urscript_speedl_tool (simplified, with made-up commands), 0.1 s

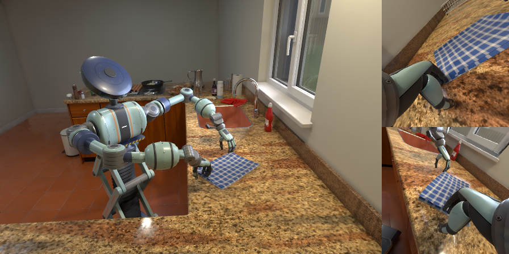R 23 714 1033, -8 99 13, 75 -2 66, 36, tips 15 21 124, 21 73 125, 4 72 125, -12 73 121. L 204 753 1367, 0 100 0, -68 0 73, 48, tips 15 -15 124, 21 -78 126, 4 -78 125, -13 -79 122. Camera 771, -1 39 92, 100 3 0

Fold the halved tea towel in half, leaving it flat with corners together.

right: speedl(in_tool([0.001, 0.000, -0.003, 0.00, 0.00, 0.00]), a=5)
right: rq_move(159)
right: set_thumb([0.000, 0.000, 0.000])
right: set_index([0.000, 0.000, 0.000])
right: set_middle([0.000, 0.000, 0.000])
right: set_ring([0.000, 0.000, 0.000])
left: speedl(in_tool([-0.002, 0.000, -0.032, 0.00, 0.00, 0.00]), a=5)
left: rq_move(118)
left: set_thumb([-0.002, 0.026, 0.002])
left: set_index([-0.001, -0.037, 0.005])
left: set_middle([0.000, -0.026, -0.003])
left: set_ring([0.000, -0.028, 0.000])
